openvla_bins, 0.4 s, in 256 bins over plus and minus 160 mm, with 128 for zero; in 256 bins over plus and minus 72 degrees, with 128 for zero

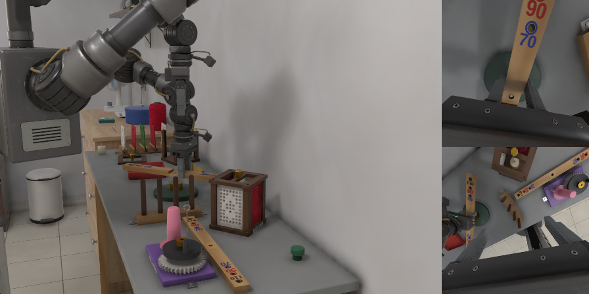R -112 -112 1335, 0 97 23, 5 23 -97, 110. L -126 91 1628, 0 97 23, -42 21 -88, 35. Base. Camera 541, 0 -97 -23

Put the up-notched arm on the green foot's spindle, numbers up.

128 128 128 128 128 128 255 127 130 129 128 128 128 0 128 128 128
